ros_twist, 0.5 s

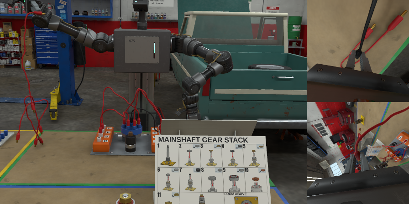R 529 -507 707, 68 55 -48, -45 -20 -87, 15. L 445 300 59, 1 16 -99, -100 5 0, 15. Base. Camera 2130 -23 697, -96 5 -26, 4 100 2

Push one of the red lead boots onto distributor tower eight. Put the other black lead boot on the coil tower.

right_twist: {linear: {x: 0.005, y: 0.006, z: -0.005}, angular: {x: 0.00, y: 0.00, z: 0.00}}
right_gripper: {position: 0.000}
left_twist: {linear: {x: 0.000, y: 0.000, z: 0.000}, angular: {x: 0.00, y: 0.00, z: 0.00}}
left_gripper: {position: 0.000}
cmd_vel: {linear: {x: 0.000, y: 0.000}, angular: {z: 0.000}}
